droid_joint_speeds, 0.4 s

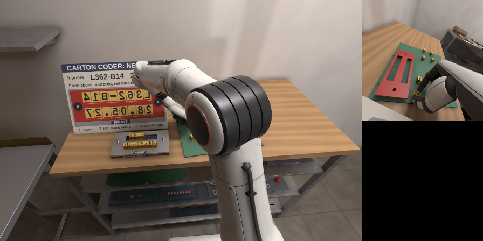R joints -24 23 90 -64 101 107, 615 99 38, 18 0 -98, -21 -98 -3, 7, tips 29 38 178, 29 70 174, 9 62 105, -14 57 94, -31 56 87. Torso joints 381. Base. Camera 24 152 593, 73 -5 -68, -7 -100 0

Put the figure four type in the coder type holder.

[0.01, -0.22, 0.00, -0.07, 0.08, -0.34, 1.00, 0.000, 0.000, 0.000, 0.000, 0.000, 0.000, 0.000, 0.000, 0.000, 0.000, 0.000, 0.000, 0.000, 0.000, 0.000, 0.000, 0.000, 0.000, 0.000]
